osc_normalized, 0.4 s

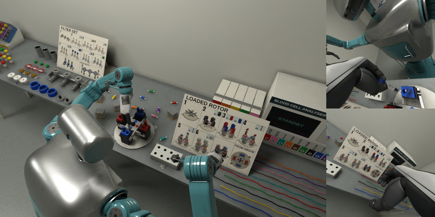R 399 -371 311, 0 0 -100, 100 0 0, 51, tips 15 14 124, 21 79 125, 4 80 125. L 397 98 216, 1 -2 -100, 59 80 0, 7, tips 15 -36 124, 21 -57 125, 4 -59 125. Base. Camera 2 -539 1092, 48 48 -74, 70 -71 0

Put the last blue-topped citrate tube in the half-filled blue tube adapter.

[0.000, 0.000, 0.000, 0.000, 0.000, 0.000, -0.05, 0.000, 0.000, 0.000, 0.000, 0.000, 0.000, 0.000, 0.000, 0.000, -0.023, 0.086, -0.063, -0.001, 0.004, -0.107, 1.00, 0.000, 0.000, 0.000, 0.000, 0.000, 0.000, 0.000, 0.000, 0.000, 0.000, 0.000, 0.000]
